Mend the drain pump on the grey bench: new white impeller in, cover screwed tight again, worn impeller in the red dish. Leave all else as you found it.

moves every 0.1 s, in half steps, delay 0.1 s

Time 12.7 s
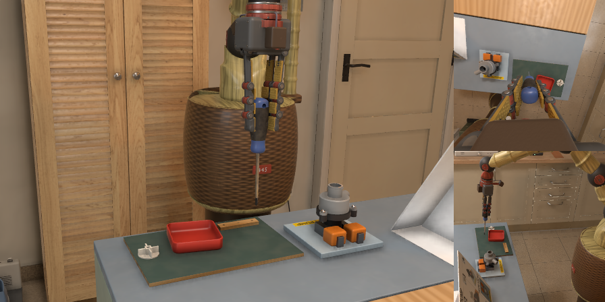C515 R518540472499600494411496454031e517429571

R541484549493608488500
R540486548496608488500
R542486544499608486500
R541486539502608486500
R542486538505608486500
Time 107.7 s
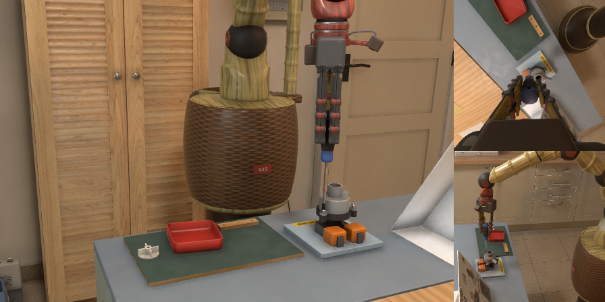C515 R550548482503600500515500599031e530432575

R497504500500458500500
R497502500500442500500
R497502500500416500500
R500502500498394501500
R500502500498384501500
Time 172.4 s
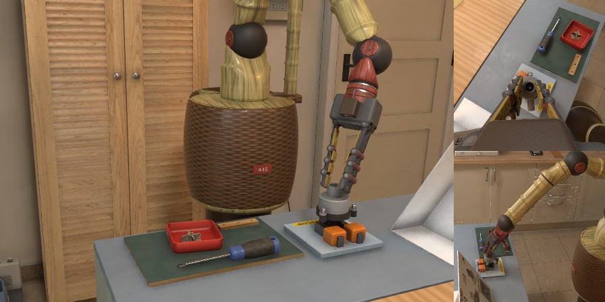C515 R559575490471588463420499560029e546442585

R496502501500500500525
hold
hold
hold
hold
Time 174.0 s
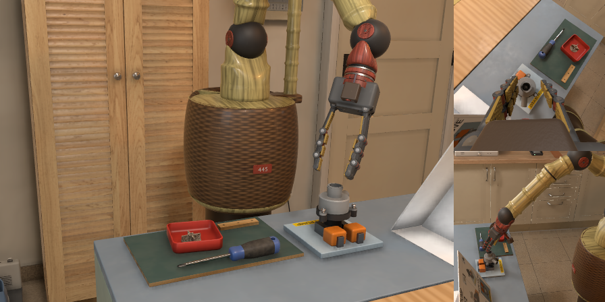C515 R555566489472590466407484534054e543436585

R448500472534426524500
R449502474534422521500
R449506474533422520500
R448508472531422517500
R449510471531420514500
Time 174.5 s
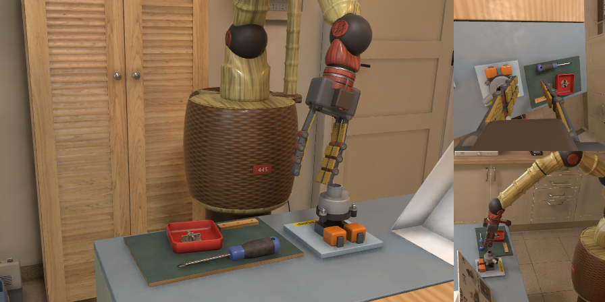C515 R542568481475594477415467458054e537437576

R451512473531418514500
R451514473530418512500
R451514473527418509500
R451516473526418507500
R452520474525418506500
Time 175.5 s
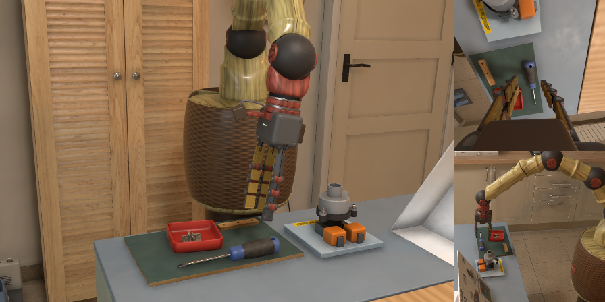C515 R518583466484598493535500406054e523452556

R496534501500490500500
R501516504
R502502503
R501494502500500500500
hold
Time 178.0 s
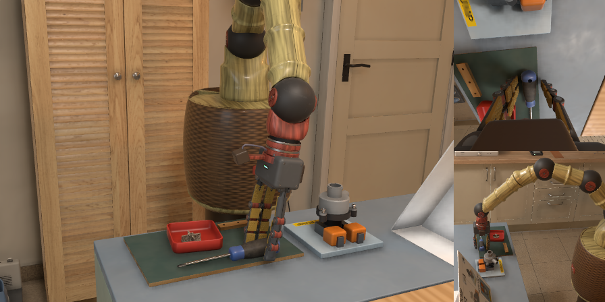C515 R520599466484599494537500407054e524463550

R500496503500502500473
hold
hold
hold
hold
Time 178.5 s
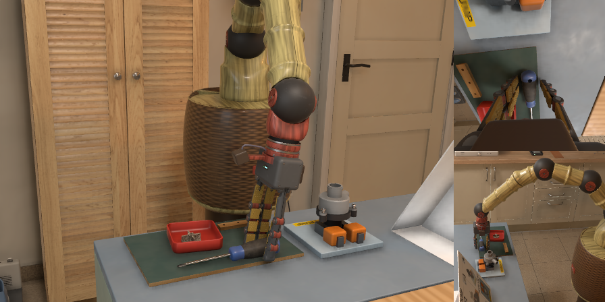C515 R520599466484599494536500407046e524463550

hold
hold
hold
hold
hold
R501474502499500498500
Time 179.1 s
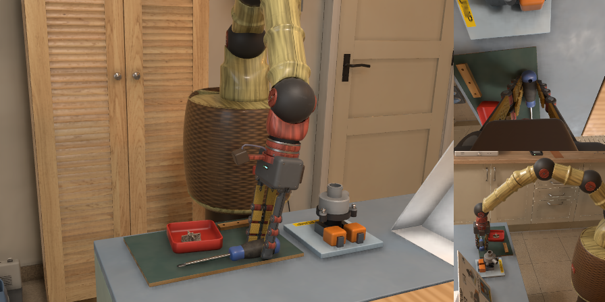C515 R520599466484599494536500407033e524463550

R498452501499502493500
R493436498504506476500
R490432497509510460500
R485422494511512443500
R483414491512514435500
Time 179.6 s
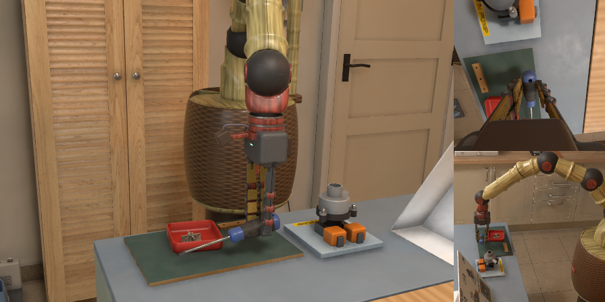C515 R518584465511599499529496404033e513456553

R481414489511516430500
R484420490512516427500
R485430491512516427500
R485442494512516427500
R485458494511516430500
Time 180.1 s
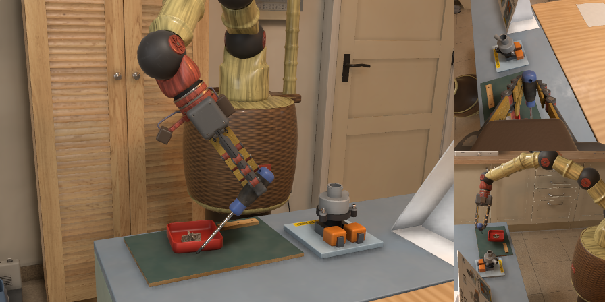C515 R514565462569573503511495401033e490465550

R485472494511516433500
R488486497508514443500
R492500499505510455500
R498512501503506475500
R501518504
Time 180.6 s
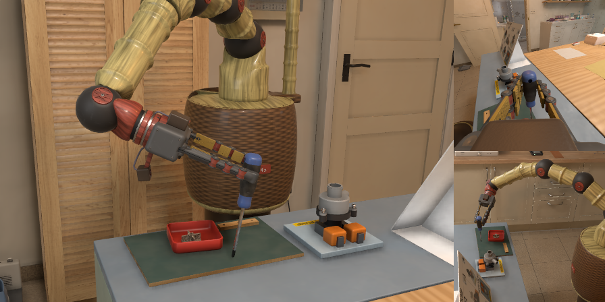C515 R510563460593536499499500400033e478484546

R501510504500500510500
R502510506501500524500
R501510504501500537500
R498508504502500544500
R498508504503500549500
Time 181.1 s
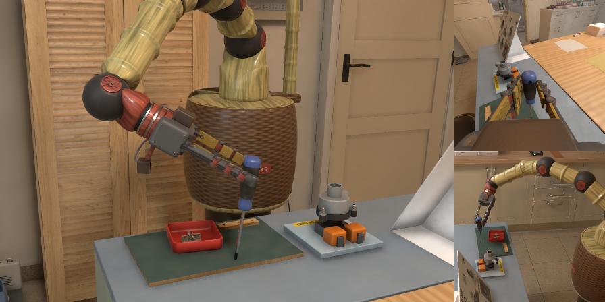C515 R510563460583555499499500400033e483474548

R501508504501500550500
R499508506501500550500
R499506506501500550500
R499506506500500548500
R499506506500500548500
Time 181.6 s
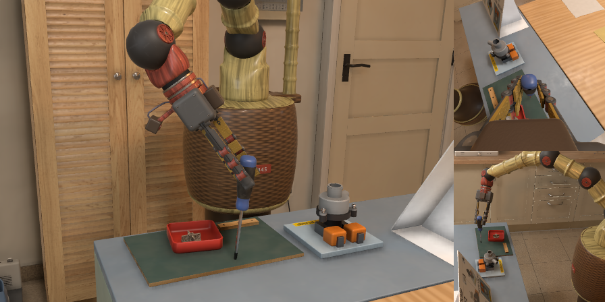C515 R510563460555584499498500400032e492460552

R499508506500500548500
R501508507503500549500
R501510507503500549500
R501510504501500547500
R501510504501500540500
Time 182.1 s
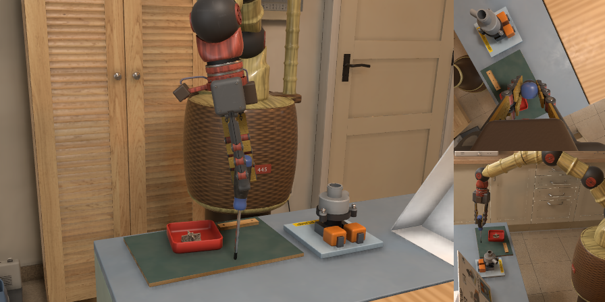C515 R509564460510599500498500400031e509450555

R502508506501500530500
R501508507
hold
hold
R499506506501500502500
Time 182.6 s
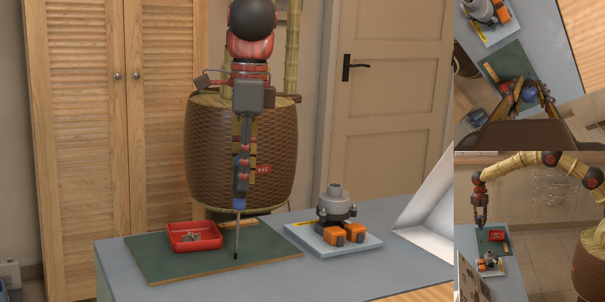C515 R509564460497600499498499400031e514449556

hold
hold
hold
hold
hold
R495484504502500496490
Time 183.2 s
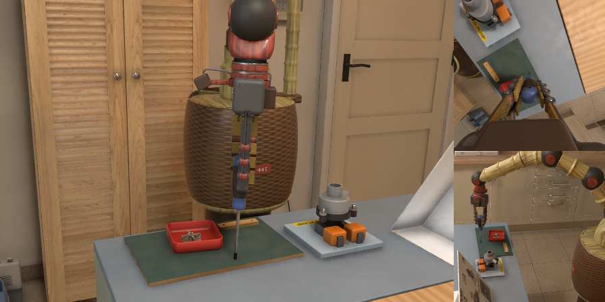C515 R509564460496600499498499400031e514449556

R490458500501500492500
R492428499499498493500
R499416506500496497500
R519416521500484500500
R540426538497468500500
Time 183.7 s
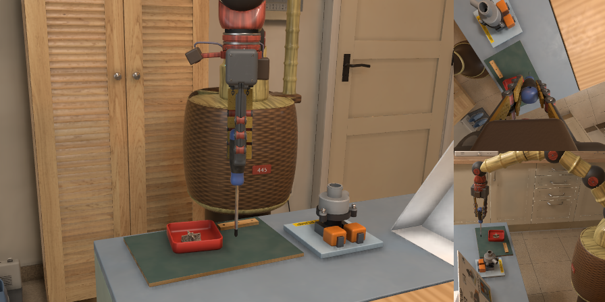C515 R509548461501600500504500400031e513442561

R556444558491450502500
R566456575490438503500
R573466587488430504500
R579472588490424503500
R585476583498416504500
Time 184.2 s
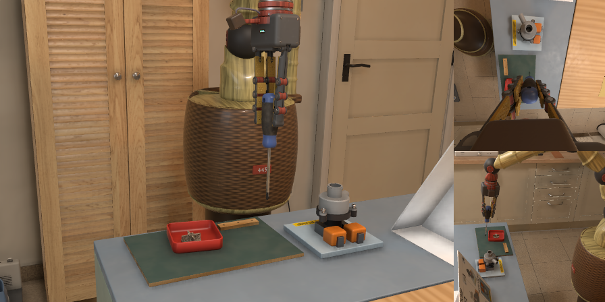C515 R527537481500599489559491420031e520423583

R590476572505412506500
R590480559512412506500
R585488550517416505500
R570502541512430503500
R553516535508448501500
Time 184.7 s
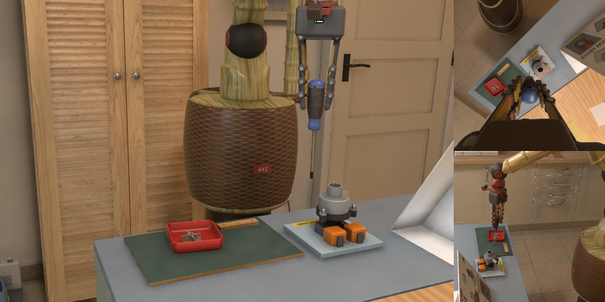C515 R550535497499600498599500485031e529419590

R531526527504468499500
R514526515502484499500
R502518506502494499500
hold
hold
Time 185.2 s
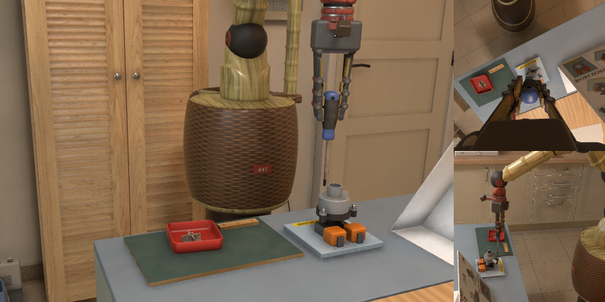C515 R555540500500600501600500501031e531421589

hold
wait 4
R496496501
hold
hold
hold
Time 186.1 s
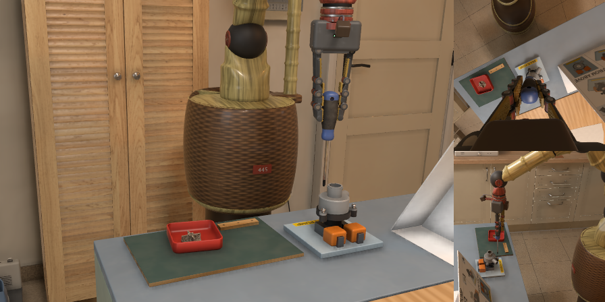C515 R554540500500600501600500501031e531420589

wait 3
R498508501
R498518501
R498520501
R497514500
R498508501
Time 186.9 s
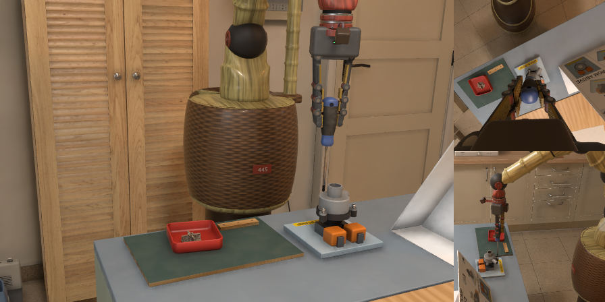C515 R555544500500600501600500501031e532422587

R497506502
R498506504
R498506501
R498506501500506500500
R498504501500516500500
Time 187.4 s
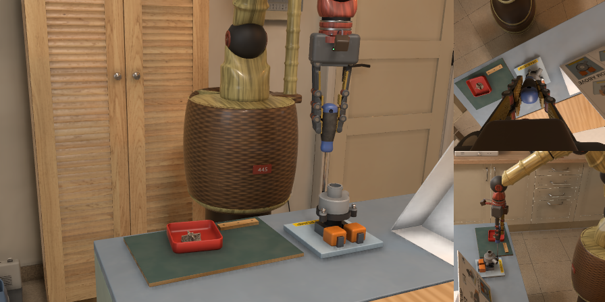C515 R554547500500600501600500500031e532423586

R500504503500542500500
R501504502500570500500
R500504500500582500500
R500504500500584500500
R500504500500584500500
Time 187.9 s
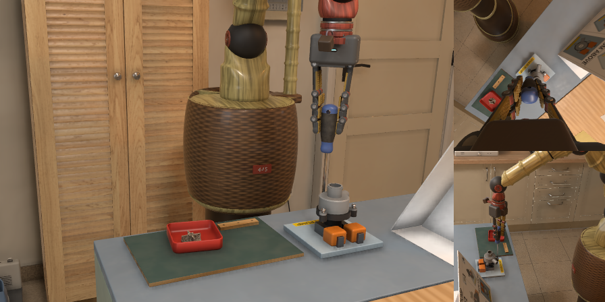C515 R555547499500600501586501449031e532423585

R500504500498584501500
R498504501497584500500
R498504501499584498500
R497504500499584498500
R499504498500584500500
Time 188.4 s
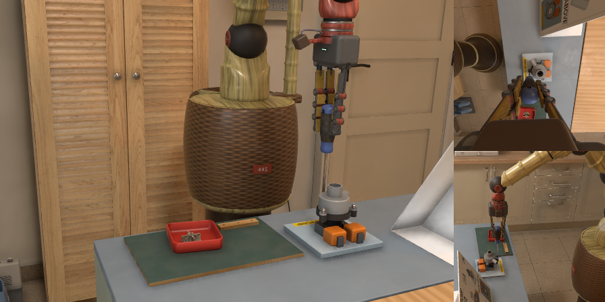C515 R555547499500600501525500403031e532423585

R499504498500588500500
R497504500500594500500
R496504501499600498500
R496504501497606500500
R496504501497610500500
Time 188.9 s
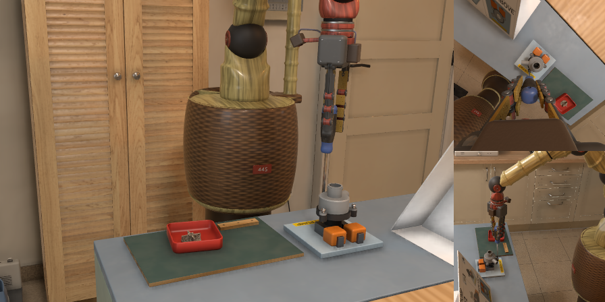C515 R555547498500600501450501413031e532424585

R494504499500610500500
R494504499500610500500
R494504502500610500500
R494504505497610500500
R494504505497610500500
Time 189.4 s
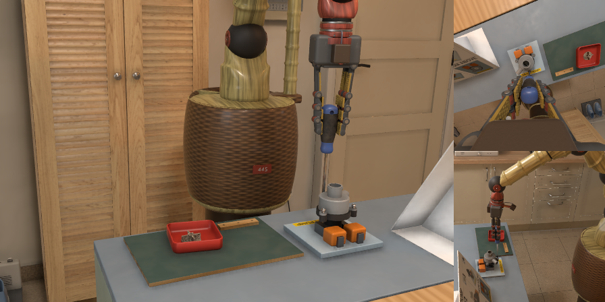C515 R554547498500600500400500508031e532424585

R495504504500610500500
R495502504500608500500
R497502505500608500500
R498502507500610500500
R498502507500610500500
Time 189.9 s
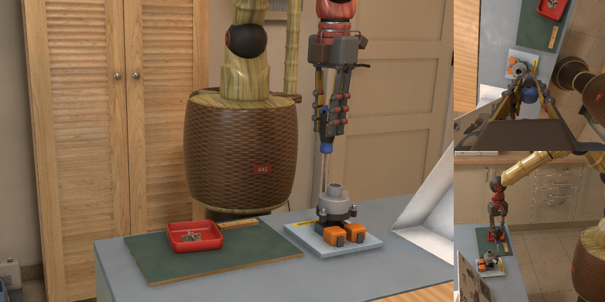C515 R553547499499600500455500589031e532423586

R499502506499610498500
R499502506499610498500
R501502504500610500500
R501502504500608500500
R501502504500604500500
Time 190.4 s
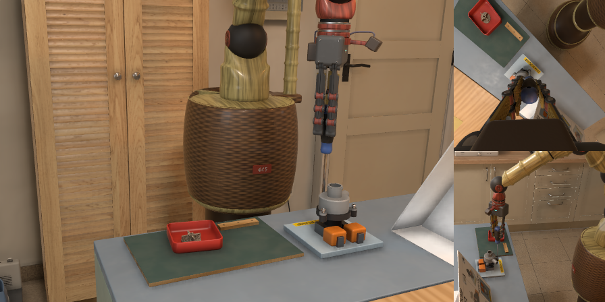C515 R554547499499600500544500590031e532423586

R500502503500578500500
R500502503500548500500
R500502503499524498500
hold
Re503500485
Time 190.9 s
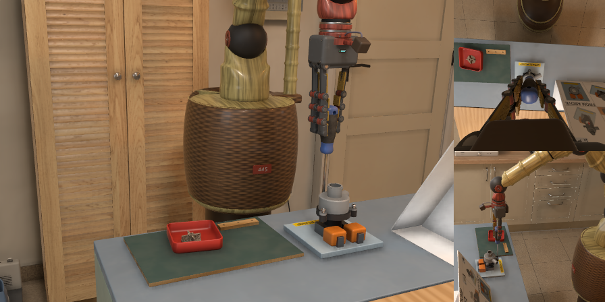C515 R554548500499600500588500548031e532423586

hold
R498502501
hold
R497496502
R498490501500496500500
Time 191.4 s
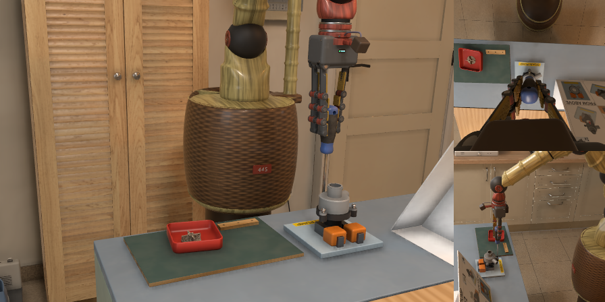C515 R554548500499600500588500547031e532423586

R498484501500476500500
R498484501500450500500
R496490501499420498500
R496494501499396498500
R496496498499386498500
